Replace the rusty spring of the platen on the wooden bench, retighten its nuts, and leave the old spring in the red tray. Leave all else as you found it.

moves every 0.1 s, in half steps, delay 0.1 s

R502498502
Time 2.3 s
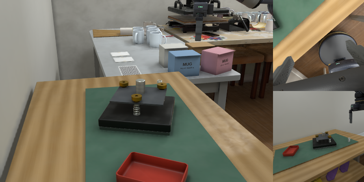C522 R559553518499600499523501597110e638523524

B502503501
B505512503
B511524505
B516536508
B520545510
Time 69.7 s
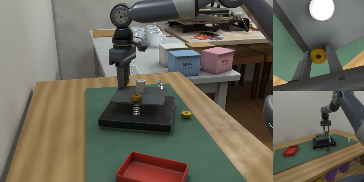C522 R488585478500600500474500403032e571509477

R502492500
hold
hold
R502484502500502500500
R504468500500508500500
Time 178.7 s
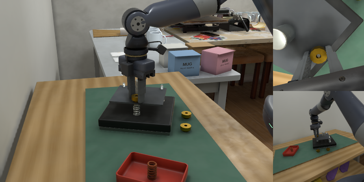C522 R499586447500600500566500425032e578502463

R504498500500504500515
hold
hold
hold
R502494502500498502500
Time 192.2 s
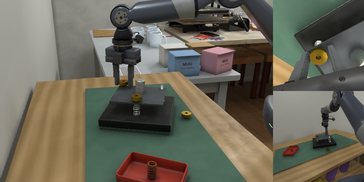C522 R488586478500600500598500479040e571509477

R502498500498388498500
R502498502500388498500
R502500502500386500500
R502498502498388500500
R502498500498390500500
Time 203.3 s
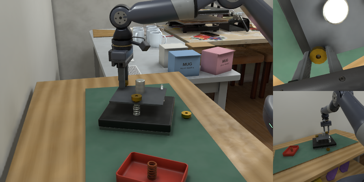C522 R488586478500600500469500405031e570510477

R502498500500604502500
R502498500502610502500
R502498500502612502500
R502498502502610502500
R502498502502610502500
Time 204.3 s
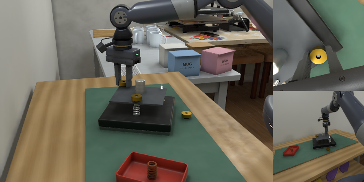C522 R488586478500600499428501569031e571510478

R502496502504612500500
R502496502504610500500
R502496502504612500500
R502496502504612500500
R502496502504612500500
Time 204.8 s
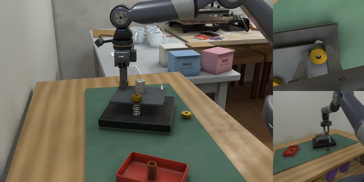C522 R488586478500600498524502597031e571509478

R502496502504612500500
R502496502504612498500
R502496502504614498500
R502496502504610498500
R502496502502610498500
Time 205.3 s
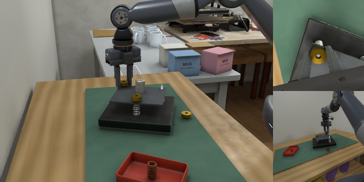C522 R488586478499600499596501527031e571509477

R502496502502610498500
R502496502500610500500
R502496502500614500500
R502496502500610500500
R502496502500608500500
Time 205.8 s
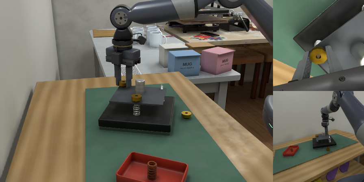C522 R488586478500600500572500431031e571509477

R502496502502596500500
R502496502502574500500
R502496502502544500500
hold
R502496502502502500500
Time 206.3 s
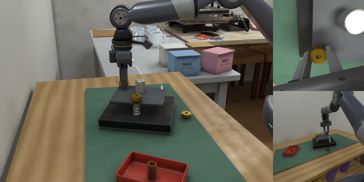C522 R488586478500600499514499401031e571510477

hold
R502496502502500500510
R502496502502500500508
R504498500
hold
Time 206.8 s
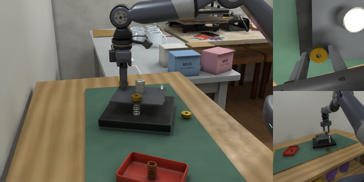C522 R488586478500600500514500401039e571509477

R502498500500492500500
R502498502498454500500
R504500502498414500500
R504500500500396500500
R502498500500390500500
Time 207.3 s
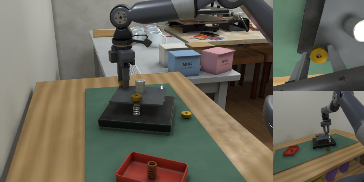C522 R488586478500600500562500422039e571509477

R502498500500388500500
R502498502500388498500
R502498500500390498500
R502498500498388500500
R502498502498390500500
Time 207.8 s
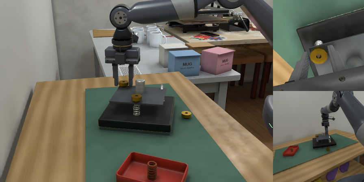C522 R488586478500600500600500505039e571509477

R502498502500390500500
R502498500500388500500
R504498500498390498500
R504498502498386498500
R502498502500388500500
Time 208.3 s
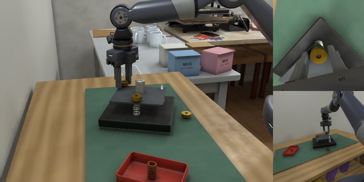C522 R488586478500600500547500588039e570510477

R502498500500388500500
R502498500500388500500
R502498500498390500500
R502498500498390500500
R502498502500390500500
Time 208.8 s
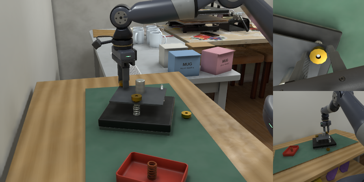C522 R488586478500600499446500584039e571509477

R502498502500390500500
R504498500500386500500
R504500500500386500500
R502498500500388500500
R502498500500390498500
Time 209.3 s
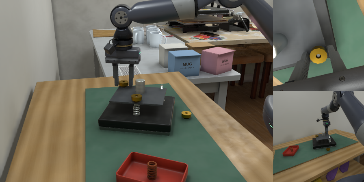C522 R488586478500600500401500485039e571509477

R502498500500392498500
R502498502500400500500
R502498502498436500500
R502498502500478500500
hold
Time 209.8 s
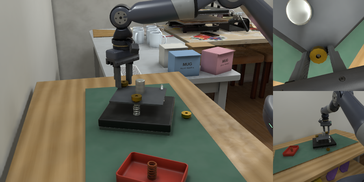C522 R488586478500600500433500426039e570510477

hold
R504498500500500500497
hold
R502498500498500500497
hold
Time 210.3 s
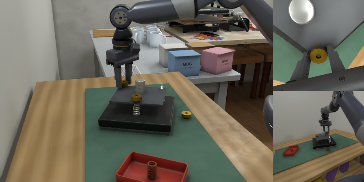C522 R488586478500600500433500426034e570510477

R502498502500500502497
hold
R502498500500500500497
hold
R502498500500504500500
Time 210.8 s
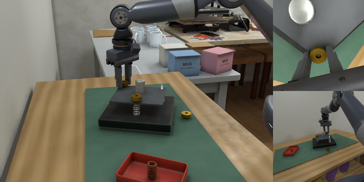C522 R488586478500600500433500426032e571510477

R502498502500526500500
R502498502500552500500
R502498502502580500500
R502498500502600500500
R502498500502608502500
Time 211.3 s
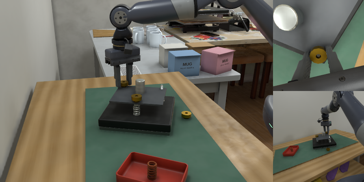C522 R488586478500600500407500464032e570510477

R502498500502610502500
R502498500500612500500
R502498500500612500500
R502498500500610502500
R502498502502612502500
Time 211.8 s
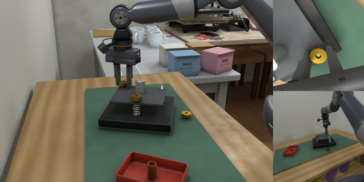C522 R488586478500600500421500562032e571509477

R502498502502612502500
R502498502502612502500
R502498502500614502500
R502498502500612502500
R502498502502610500500
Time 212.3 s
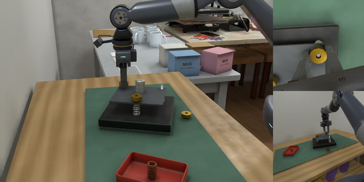C522 R488586478500600500515500599032e571509477

R502496502502610500500
R502496502502610502500
R502496502502610502500
R502496502502610502500
R502496502502610500497
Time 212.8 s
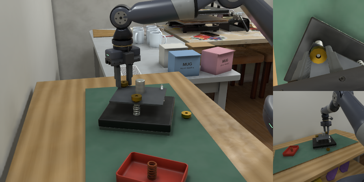C522 R488586478500600500596500527032e571509477

R502496502502610500500
R502496502502610502500
R502496502502592502500
R502496502500566500500
R502496500500538500500
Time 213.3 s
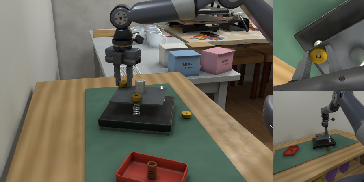C522 R488586478500600500586500448032e571510477

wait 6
R502496500
hold
hold
R502496500500502500490
R502496500500506500490
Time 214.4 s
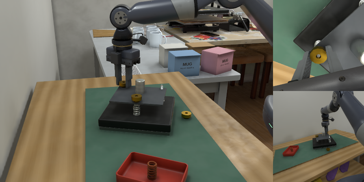C522 R488586478500600500580500439032e571509477

R502496500500522500490
R502496500500536502500
R502496500500528502500
hold
hold
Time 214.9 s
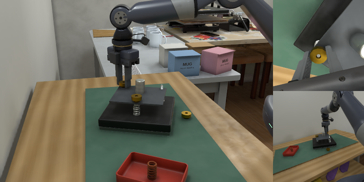C522 R488586478500600500569500428031e571509477

R502496500500506500515
hold
hold
hold
R502496502
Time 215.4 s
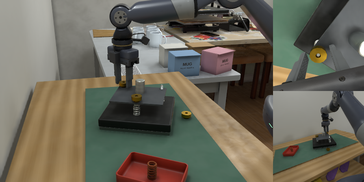C522 R488586478500600500568500426046e571510477

R504480500500492500500
R506460501500480500500
R514446497500462500500
R523444492500446500500
R540458486498442500500
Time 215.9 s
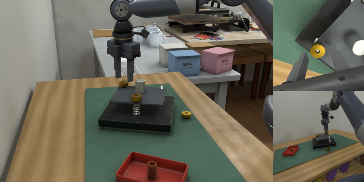C522 R491575477500600500585500447046e574505477

R556480482498444500500
R575492476500438500500
R590496469500430500500
R598496466500424500500
R598498468500424498500
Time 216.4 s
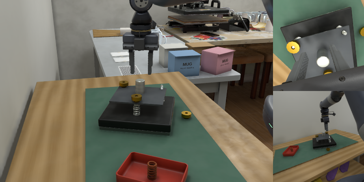C522 R511573470499600500600501506046e592489474

R600498466500424498500
R598500468498426498500
R581506472498432498500
R567518479500436498500
R552542481500428500500
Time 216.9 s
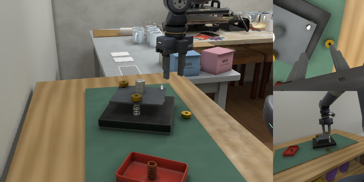C522 R532574462500600500578500562046e609479471

R540568486498416500500
R527586491498414498500
R517590496500420498500
R510576499500438500500
R504550500500460500500
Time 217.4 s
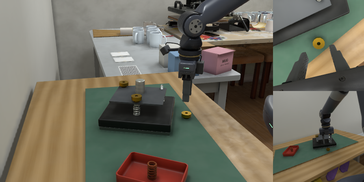C522 R540595459500600500516500599046e603482469

R502524502500480500500
hold
hold
R502498500500500500500
R502500500
R502512500
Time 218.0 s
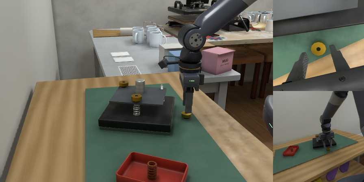C522 R541600459500600500503500600046e601483469

R502526502
R500532502
R500532502
R502518500
R502504500498502500500
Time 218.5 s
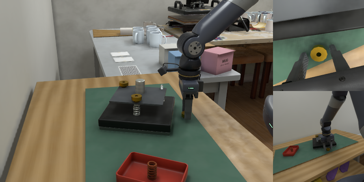C522 R540607459500600500503500600046e596486468

R502498500
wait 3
R502500502
hold
hold
R500500502
hold
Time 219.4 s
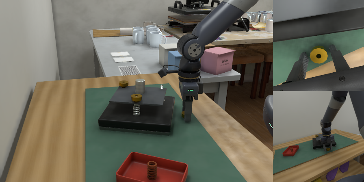C522 R540607459500600500504500600046e596486468

hold
R502498500500500500460
R502498500500500500460
R502498500500500500460
hold
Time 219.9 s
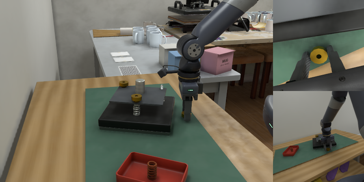C522 R540607459500600500504500600032e596486468

hold
hold
R502492502500488502500
R502478502500466502500
R500460502500442500500
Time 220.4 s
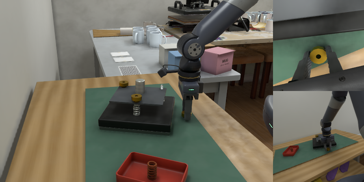C522 R540605459500600500492500600031e598485469

R500444502500418498500
R498436504500406500500
R498436504500402500500
R495438506500398500500
R493442507500402498500
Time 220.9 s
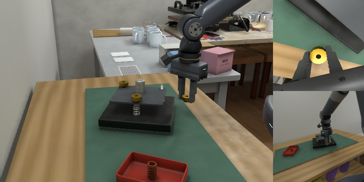C522 R539589460500600500419500559031e606480470

R491444509500400498500
R487448511500400500500
R485452512500400500500
R480458514500400500500
R472464519498398500500
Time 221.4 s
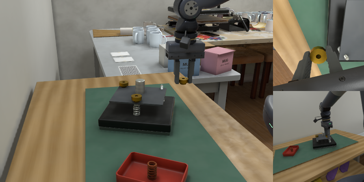C522 R535576463500600500405500470031e610478472

R463476526498398498500
R456488532500400500500
R450496537500398500500
R454502533500408500500
R467506525500430500500
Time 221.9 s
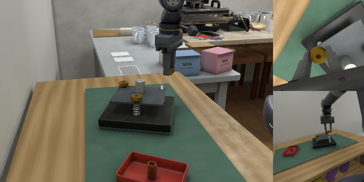C522 R523573471500600500467500406031e601483474

R482504514500456502500
R493500505500480502500
hold
hold
R504514502
